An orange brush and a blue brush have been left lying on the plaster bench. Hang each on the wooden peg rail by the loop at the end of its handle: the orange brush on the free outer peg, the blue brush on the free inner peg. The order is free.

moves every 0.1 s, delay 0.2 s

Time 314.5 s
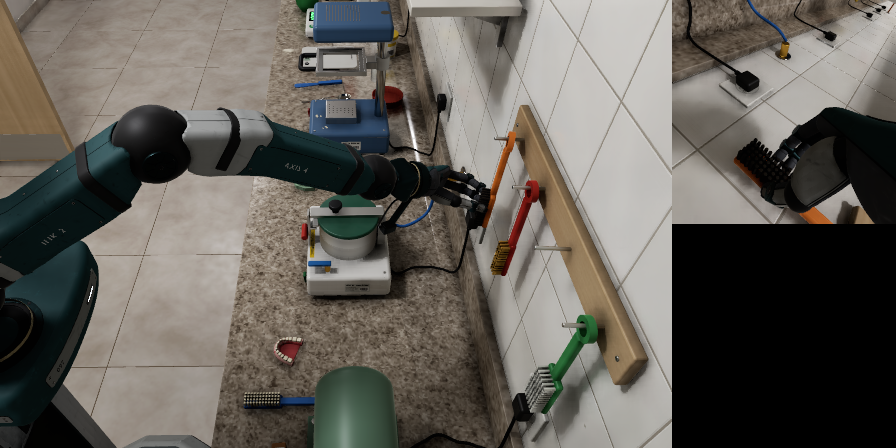C547 R571665424591531472521522595026t515525624i521567625m504564625e446598382

hold
Rt501508499i500494499m500498500
Rt500501500i500499500m500499500
Rt500498500i500502500m500502500
Rt500496500i500504500m500504500
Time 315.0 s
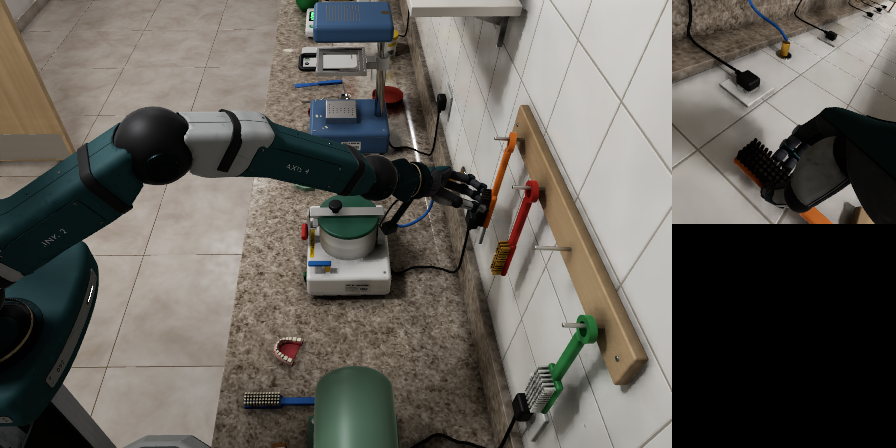C547 R571665424591531472521522595027t515524624i521567625m504564626e446598382

Rt500492500i500509500m500513500
Rm500511499
Rt500497500i500504500
Ri500501500
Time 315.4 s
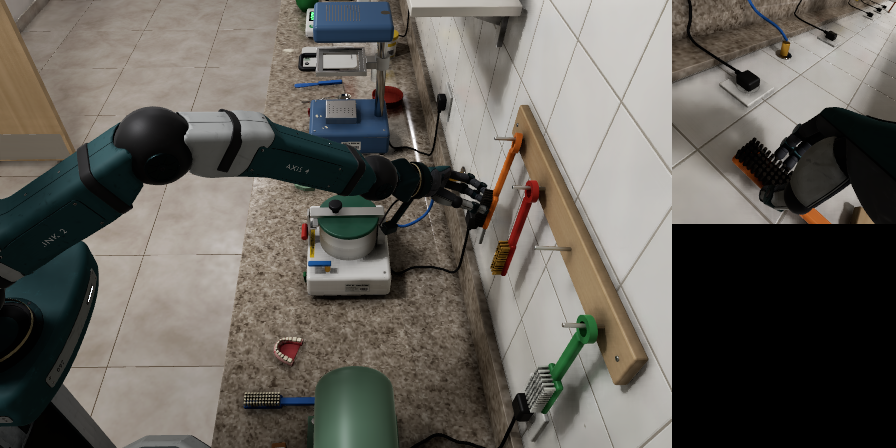C547 R571665424591531472521522595043t515517625i521575625m504575626e446598382

hold
hold
hold
hold
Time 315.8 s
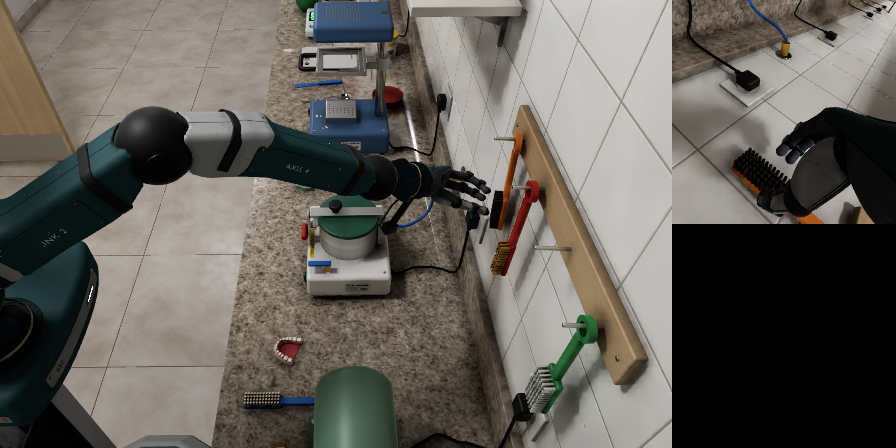C547 R571665424591531472521522595045t515517625i521576625m504577625e446598382

hold
hold
R486499500500499500500
R470499500501499501500
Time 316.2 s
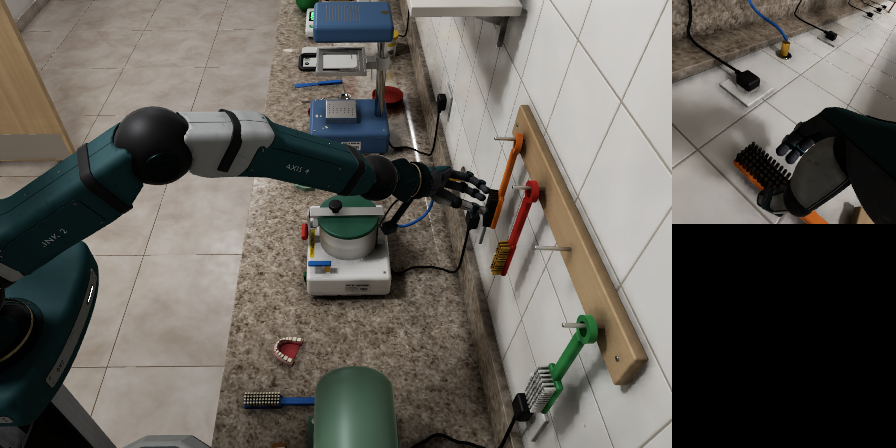C547 R571665424591531472521522595045t515517625i521576625m504577625e446598382

R456503494504501504500
R449511485508504507500t500494500i500506500m500506500
R450520478511507510500t500482500i500518500m500517500
R453525473513509512500t500481500i500519500m500518500
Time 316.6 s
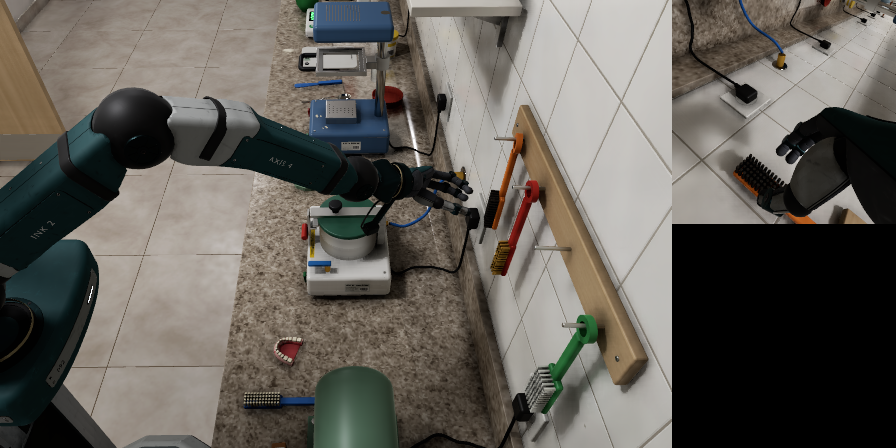C547 R557666423590535473521519596045t515517625i521576625m504577625e438586380

R455526471514511514500
R456526470515513515500
R456527469517515516500
R456527469517517517500
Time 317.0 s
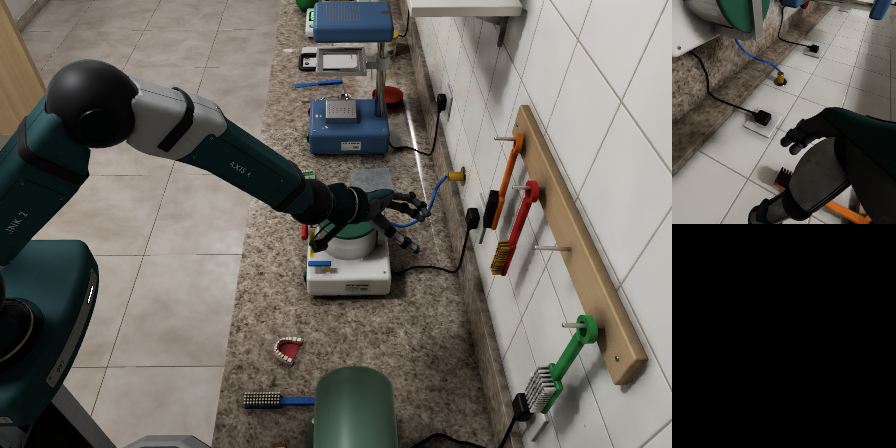C547 R536677412578556471532505595082t515498625i521596625m504595625e432578376

R457527469518518517500
R457527469518519516500
R457528469517520516500
R457527469517521516500
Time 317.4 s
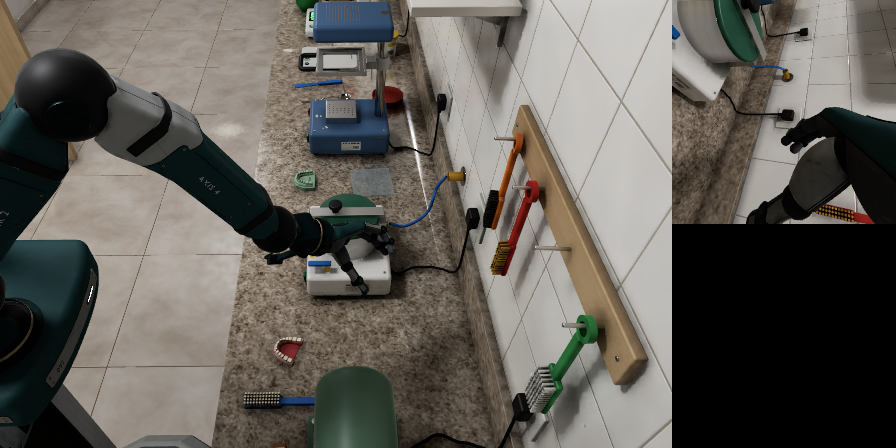C547 R516690399555579472555492583084t515497625i521596625m504596625e429573372

R457528469517522515500
R457528469516523514500
R456528468515523513500
R456528468514523512500
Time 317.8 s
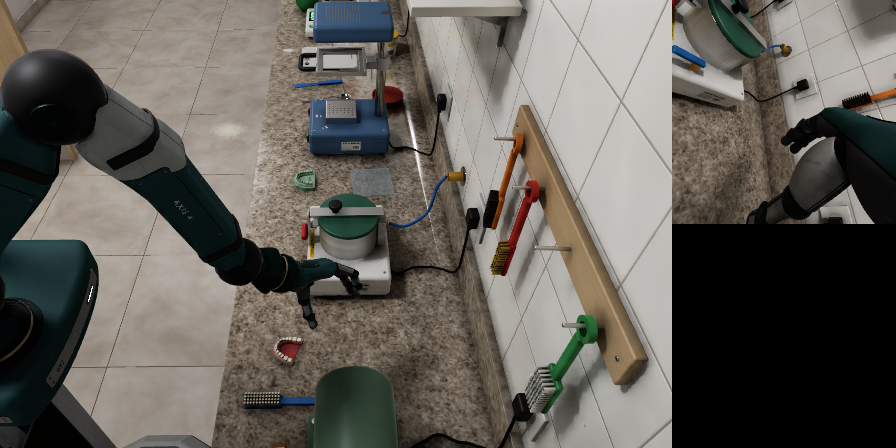C547 R496702387528594481580488558084t515497625i521596625m504596625e430573368

R457530469512522511500
R459532470511521509500
R465535474509519507500
R472537480507516506500
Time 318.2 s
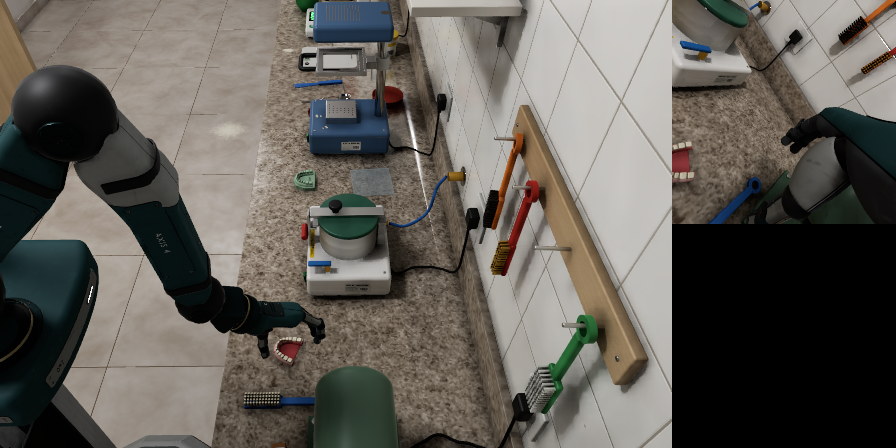C547 R474717373506600497597495522084t515497625i521596625m504596625e436578363

R483534487504510504500
R493528493502505502500
R498516497
hold
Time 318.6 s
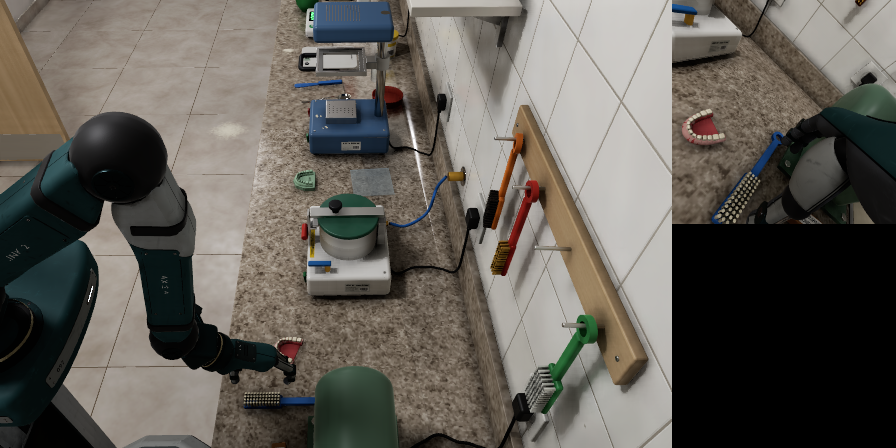C547 R466730368500600505600500506084t515497625i521596625m504596625e447591361

hold
hold
R499508500
R499517500
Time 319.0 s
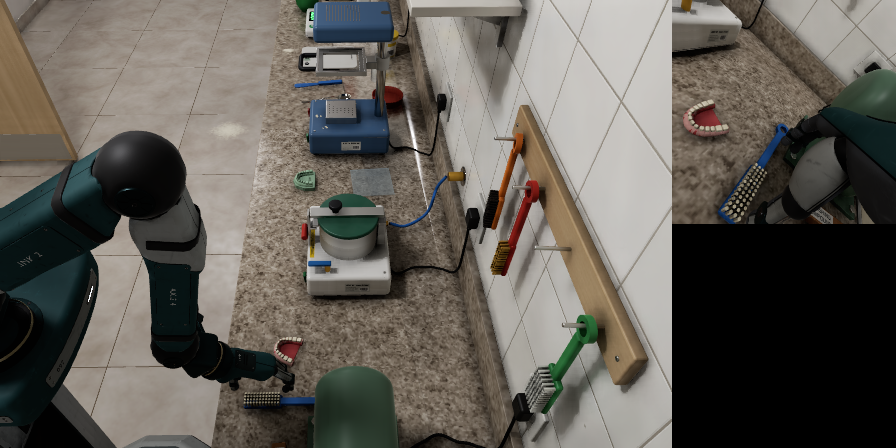C547 R465732368500600505600500505084t515497625i521596625m504596625e448593361

R498524500
R498526500
R498525500
R499522500
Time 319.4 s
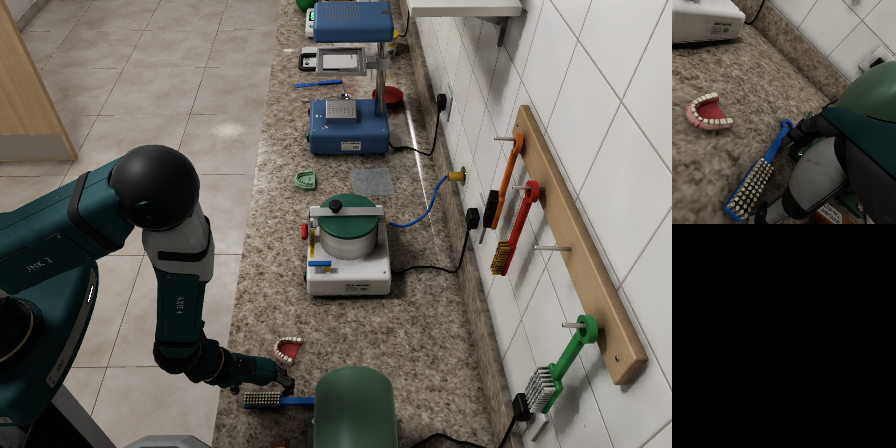C547 R465740368500600505600500505084t515497625i521596625m504596625e453603362

R500517500
R500511500t500504500i500495500m500494500
R500505500
Rt500504500i500495500
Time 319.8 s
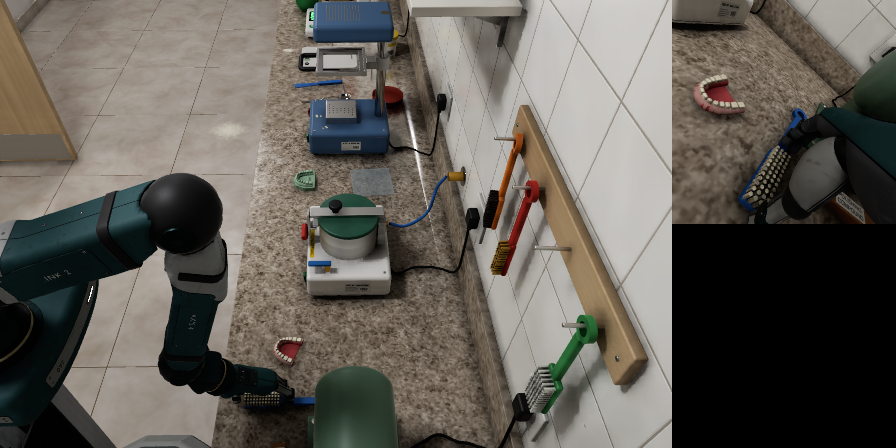C547 R464749368500600505600500505084t515497625i521596625m504596625e456611362

Rt500504500i500495500m500495501
Ri500495500m500495501
Rt500503500i500495500m500495500
Rt500498500i500499500m500495500
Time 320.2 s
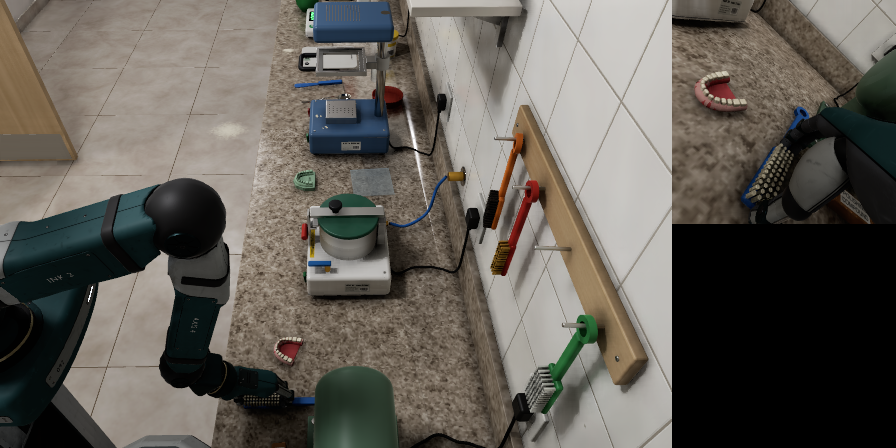C547 R464749368500600505600500506071t515502625i521588625m504589625e456611362

Rm500495500
Rt500503500i500498500m501500500
Rt501511500i500494500m500499500
Rt501518500i500490500m500497500
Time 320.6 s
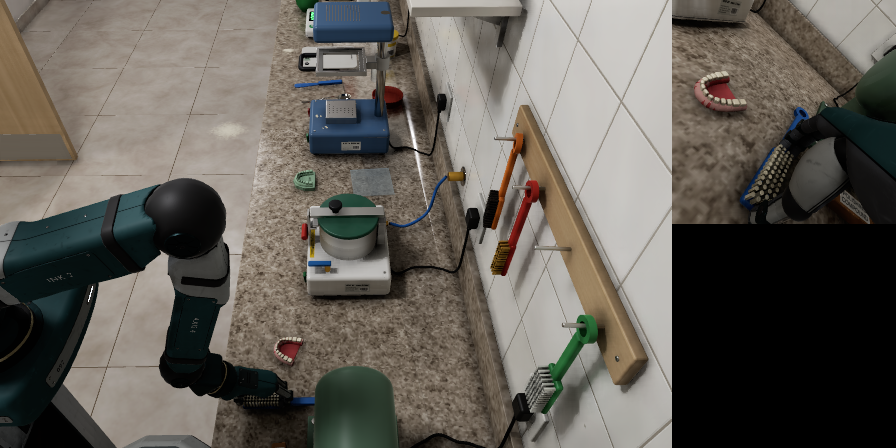C547 R464749368500600505600500506070t515502625i521587625m504586625e456611362

Rt501517500i500489500m500495500
Rt500517500i500488500m500494500
hold
Rm500494499
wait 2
R501486500
R503469500500500499500
R511453501500500496500
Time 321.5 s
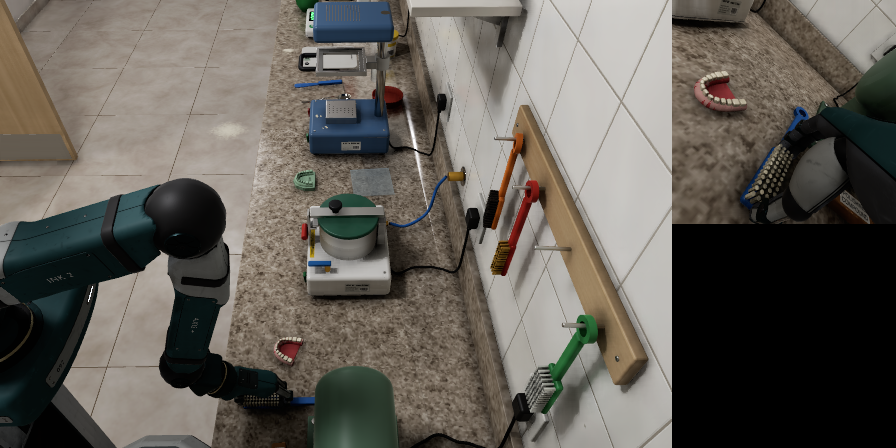C547 R465747368500600505600500505067t515503625i521585626m504585625e455609362

R520444501500499492500
R529444501500499489500
R535447501500500487500
R538448500501500486500
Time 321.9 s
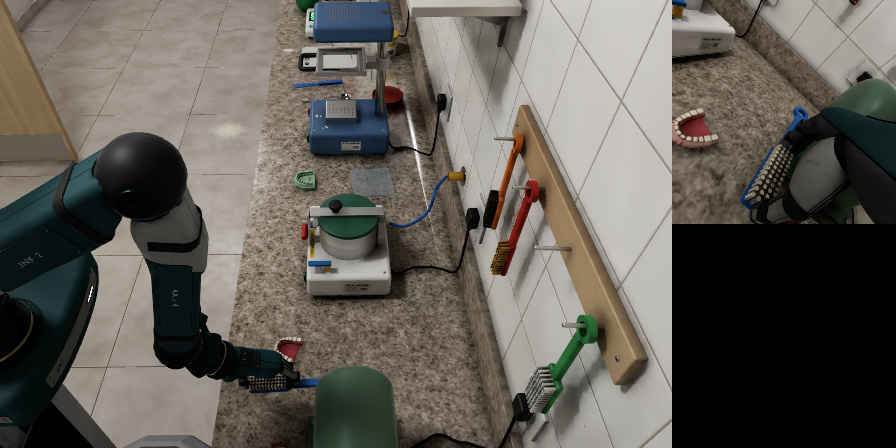C547 R475722368513599505599487506067t515503625i521585626m504585625e445588361

R538448500500500485500
R538449500500500484500
R538449500500500483500
R539449499500500482500
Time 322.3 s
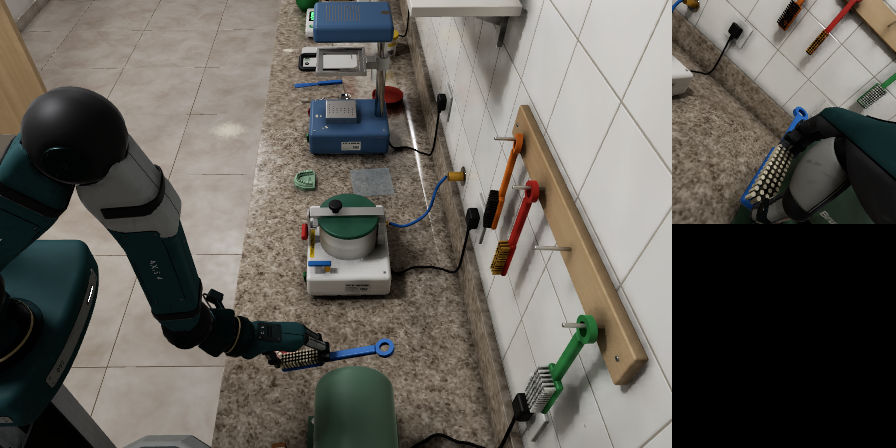C547 R492700368535594505593465506067t515503625i521585626m504585625e434575358

R539450498500500481500t502517499
R540452498499500480500
R542454497499500478500
R544459495499501474500
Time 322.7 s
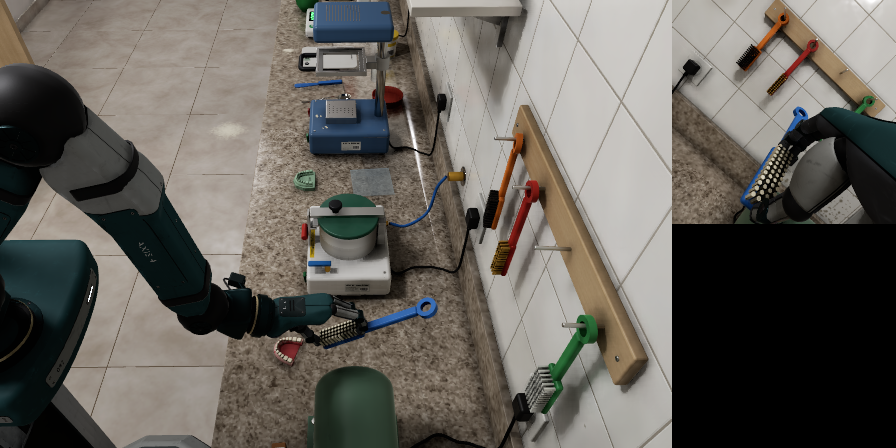C547 R508680368556583505582444507067t515503624i521585626m504585625e427569357

R546464493499501471500
R543476492498502468500
R539488491498502466500
R537499491498503470500
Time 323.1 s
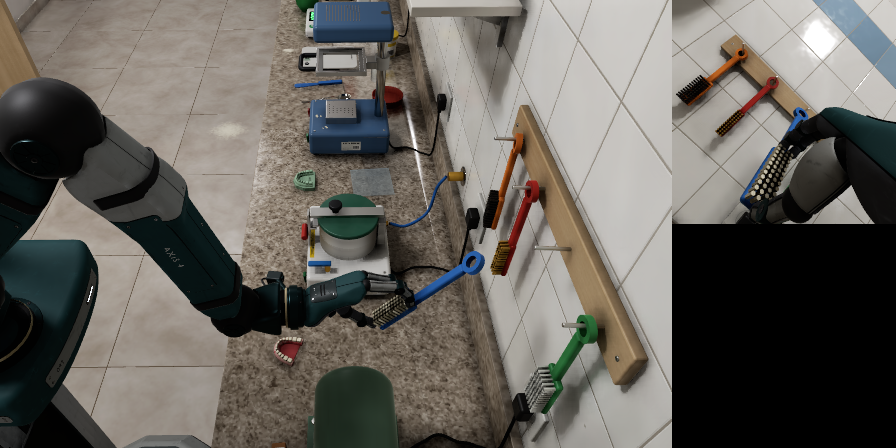C547 R528664365585553502553416507067t516503624i521586626m504585625e436577356

R537505492499502476500
R534505495499502486500
R528503498499501494500
R516501499
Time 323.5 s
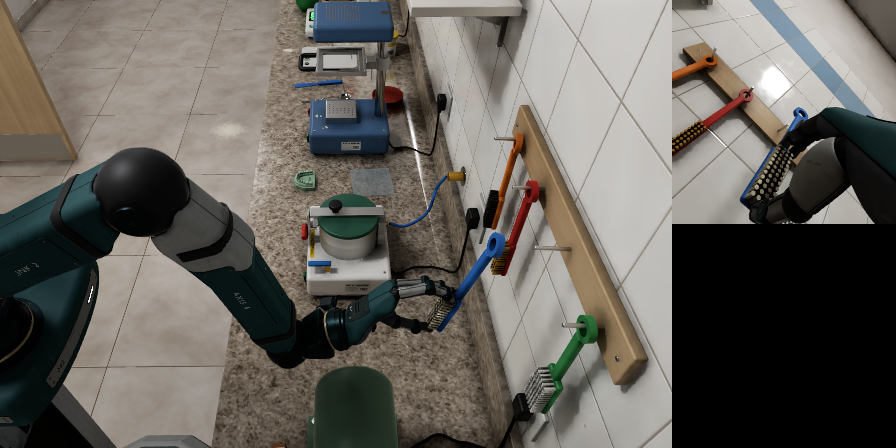C547 R546663362598521498521403508067t516503624i521586626m504585625e451597355

hold
hold
hold
R504501500
R509501499
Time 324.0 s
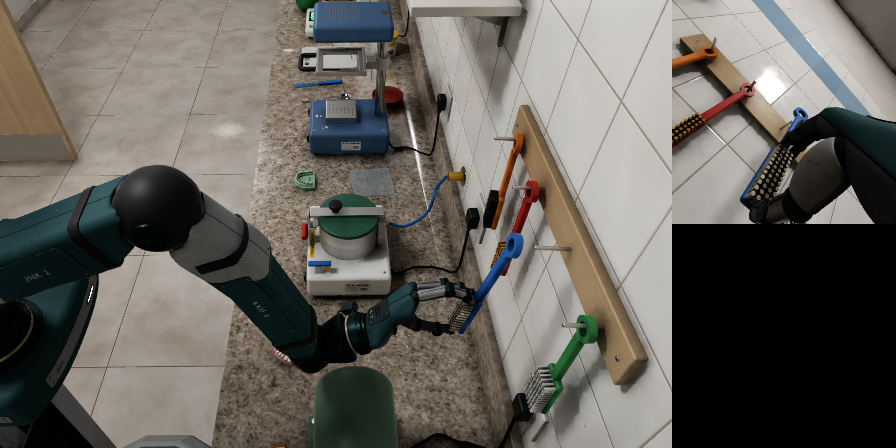C547 R549663362598520498520402508067t516503624i521586626m504585625e452600355

R511501498
R512501499500500500500
R512501499
R512502500
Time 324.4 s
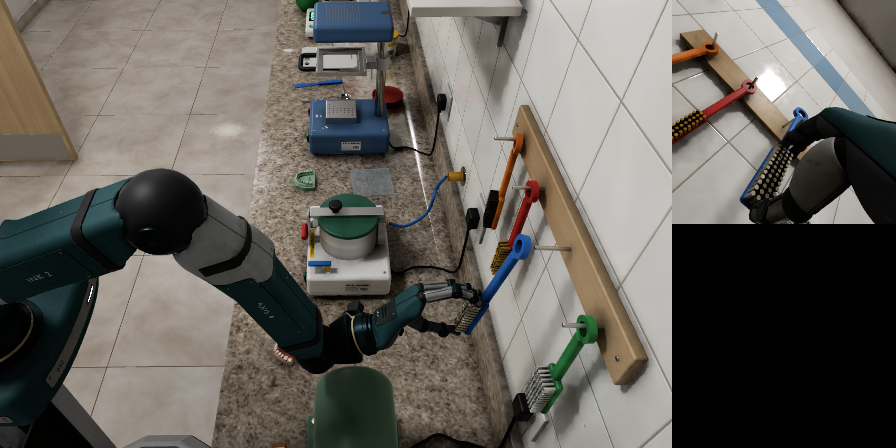C547 R552663361598520497520402508067t516503624i521586626m504585625e453602355

R512502500
R513501500500500500500t500517500i499489499
R512502500
R510503500
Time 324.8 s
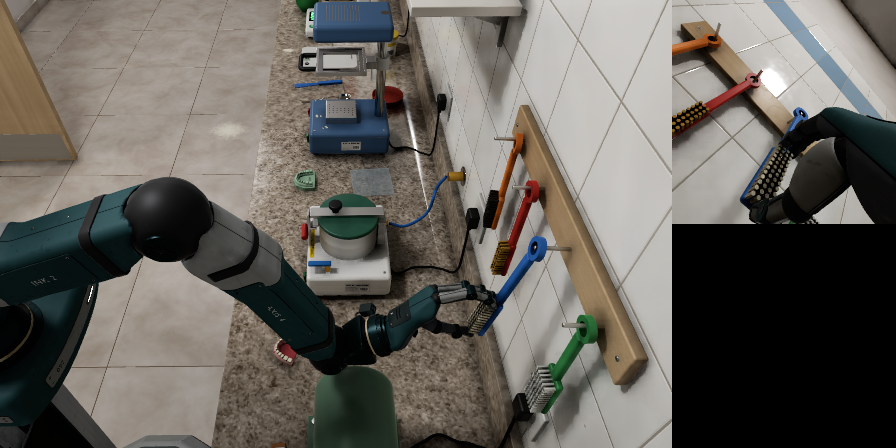C547 R558664361598520497520402508067t516503624i521586626m504585625e455606355

R509503500
R507503500
hold
R501500500
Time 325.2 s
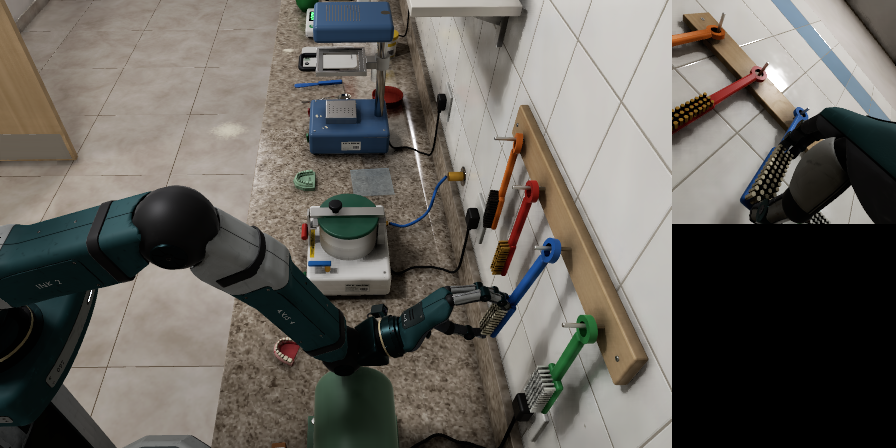C547 R562665361598520497520402508067t515503624i521585625m504585625e456609355

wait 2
Rt501514500i500492500m500497500
Rt500505500i500497500m500499500
Rt500499500i500501500m500501500
Rt500497500i500503500m500503500
Rt500495500i500505500m500505500
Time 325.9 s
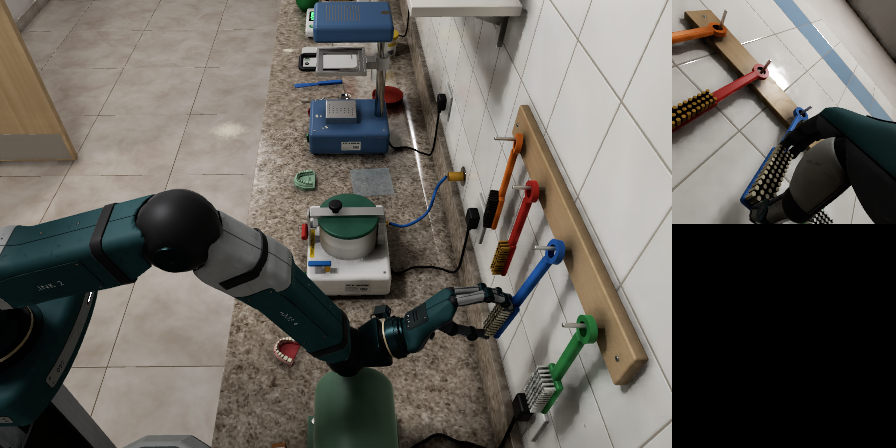C547 R563666361598520497520402508068t515502624i521586625m504586625e456609355

Rt500493500i500510500m500510500
Rt500496500i500508500m500508500
Rt500500501i500504500
R498500500t500502500
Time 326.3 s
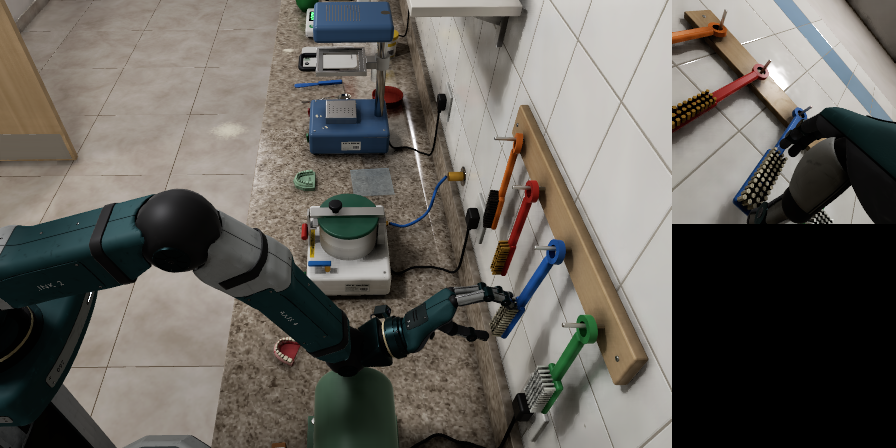C547 R563666361598520497520402508085t515495624i521595625m504595625e456609355

R489499500t500502500
R479497500t500494499i500506500m500507500
R467495500t500490499i500507500m500510500
R459494499i500507499m500509500
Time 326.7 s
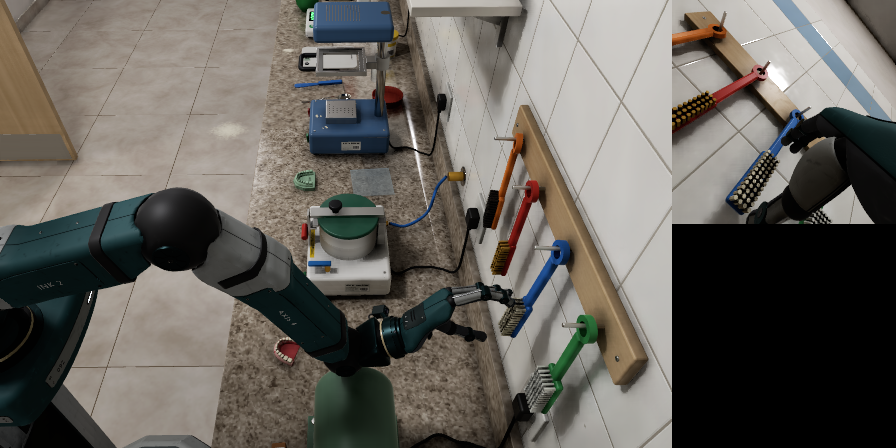C547 R560665361598520497520402508084t515497624i521596625m504596625e455606355

R456495499i500504499
R456496498
R458496498
R462496498
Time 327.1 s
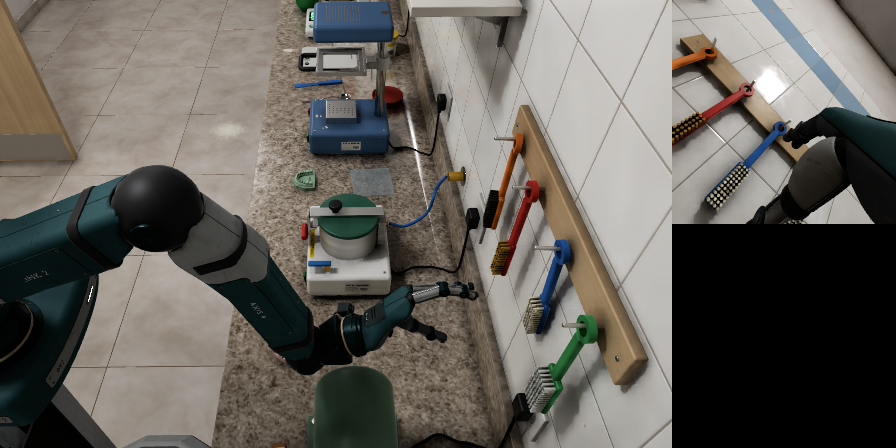C547 R540663361598520497521403508096t515488623i521605625m504606625e451597355

R470497498
R478498499
R488499499
hold
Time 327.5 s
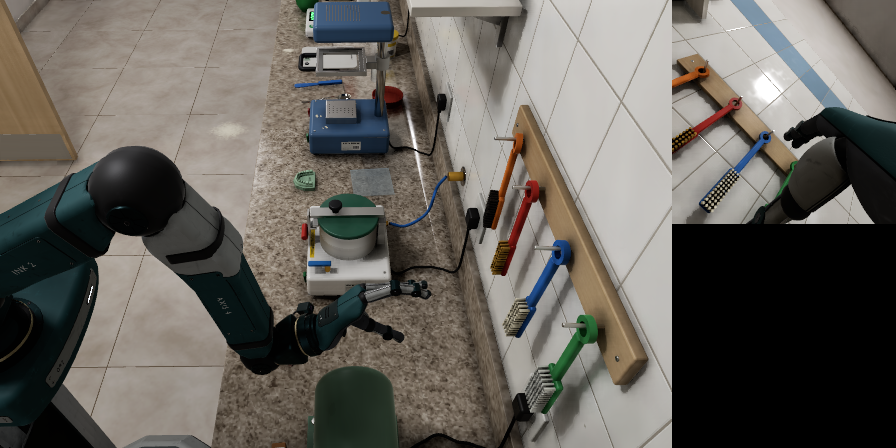C547 R527662360598521497521403508096t515487623i521605624m504606625e448592355

hold
hold
hold
hold
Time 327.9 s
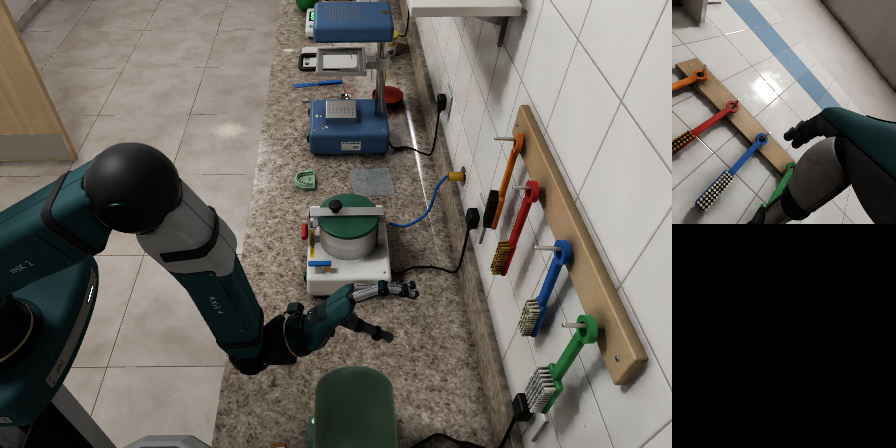C547 R526661360598520497520402508096t515487623i521605624m504606625e448592355

hold
hold
hold
hold
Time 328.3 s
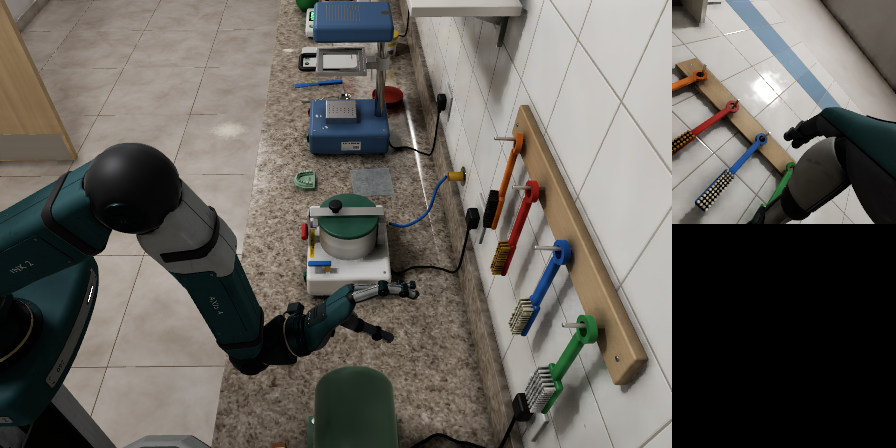C547 R526661360598520497520402508096t515487623i521605624m504606625e448592355

hold
hold
hold
hold
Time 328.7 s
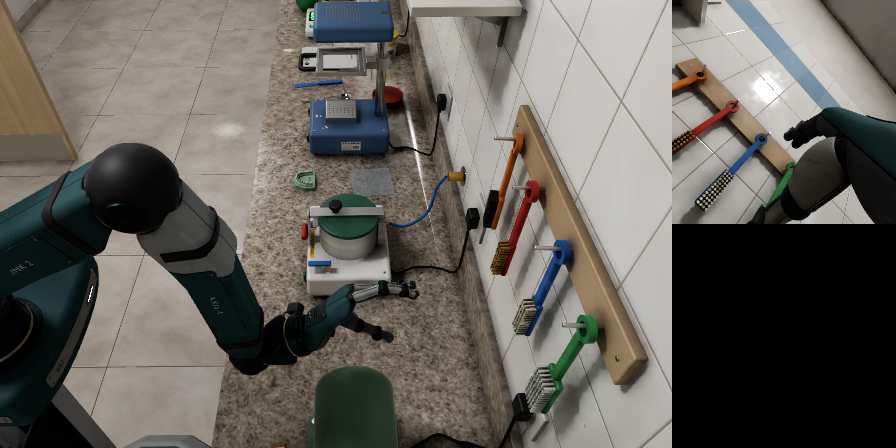C547 R526661360598520497520402508096t515487623i521605624m504606625e448592355

hold
hold
hold
hold
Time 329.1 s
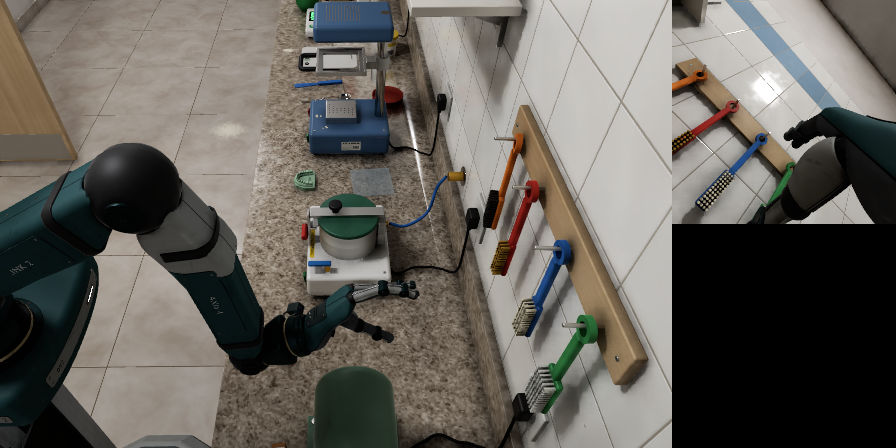C547 R526661360598520497520402508096t515487623i521605624m504606625e448592355

hold
hold
hold
hold
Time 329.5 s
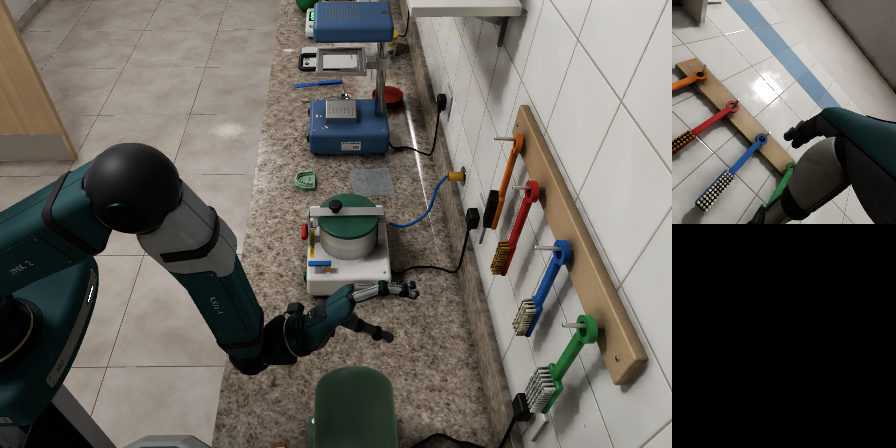C547 R526661360598520497520402508096t515487623i521605624m504606625e448592355

done
